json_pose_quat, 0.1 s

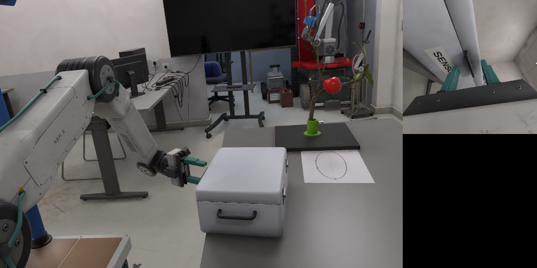R 484 537 104, 87 -49 0, 0 0 100, 50. Camera 644 -366 537, -16 93 -32, 99 13 -12
{"arm": {"position": [0.484, 0.537, 0.104], "rotation": [0.610, 0.612, 0.356, 0.356], "gripper": 0.050}}

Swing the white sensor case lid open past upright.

{"arm": {"rotation": [0.610, 0.612, 0.356, 0.357], "gripper": 0.014}}
